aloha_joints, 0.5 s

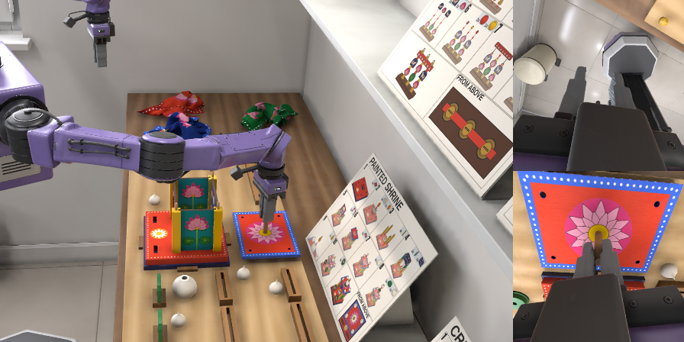R joints 94 52 72 68 -55 -92 52, 593 -403 89, 0 0 -100, -17 -98 0, 11. L joints 155 59 40 114 -27 -107 65, 432 287 299, 0 0 -100, -17 -99 0, 32. Torso joints 770. Base. Camera -248 -1518 1012, 51 71 -50, 83 -55 6
[2.701, 1.034, 0.697, 1.993, -0.466, -1.863, 1.130, 0.34, 1.634, 0.910, 1.257, 1.187, -0.953, -1.607, 0.909, 0.12, 0.770, 0.000, 0.000, 0.000]

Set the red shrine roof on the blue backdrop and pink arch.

[2.702, 1.036, 0.696, 1.995, -0.468, -1.862, 1.130, 0.34, 1.752, 0.929, 1.271, 1.213, -0.861, -1.771, 0.984, 0.00, 0.770, 0.000, 0.000, 0.000]
